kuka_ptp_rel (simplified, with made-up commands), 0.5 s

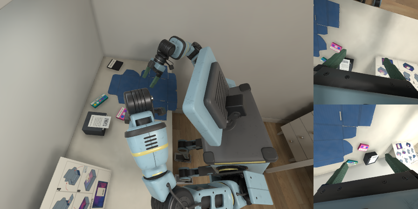R joints 136 75 -74 118 110 -74 27, 479 -282 225, 40 48 -78, -42 85 31, 110. L joints 148 14 -76 75 -69 115 -112, 499 62 302, 0 0 -100, 0 100 0, 110. Torso joints 331. Base. Camera 470 298 863, -7 -55 -83, -99 -5 11

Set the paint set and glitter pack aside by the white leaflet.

R: PTP_REL {A1 11.08, A2 -6.53, A3 -10.74, A4 2.45, A5 -3.14, A6 1.35, A7 -2.10}
